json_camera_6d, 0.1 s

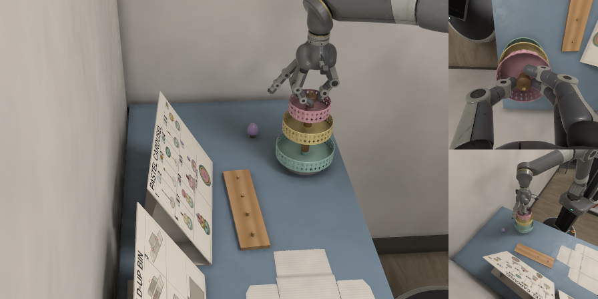R 252 -157 1847, -2 79 61, -100 3 -6, 25, tips 0 -24 175, 30 9 173, 0 25 178, -30 112 168. Base. Camera 1245, 1 -79 -61
{"arm": {"position": [0.252, -0.157, 1.847], "rotation": [0.065, 0.609, -0.790, -0.998, 0.025, -0.063], "gripper": 0.025, "thumb": [0.000, -0.024, 0.175], "index": [0.030, 0.009, 0.173], "middle": [0.000, 0.025, 0.178], "ring": [-0.030, 0.112, 0.168]}, "base": [0.000, 0.000, 0.000]}

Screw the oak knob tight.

{"arm": {"position": [0.251, -0.156, 1.847], "rotation": [-0.362, 0.564, -0.742, -0.932, -0.234, 0.277], "gripper": 0.011, "thumb": [0.000, -0.010, 0.170], "index": [0.030, 0.010, 0.174], "middle": [0.000, 0.010, 0.173], "ring": [-0.030, 0.106, 0.172]}, "base": [0.000, 0.000, 0.000]}
